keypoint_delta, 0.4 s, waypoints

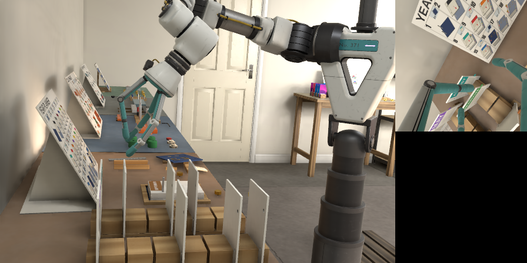R -179 208 967, -62 78 -12, 77 63 15, 108, tips 0 23 184, 68 40 199, -68 39 200. Base. Camera 1222, 1 19 98, 100 -6 0

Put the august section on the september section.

R517535439481402496403457482t500500500i500500500m499500500 B500500500
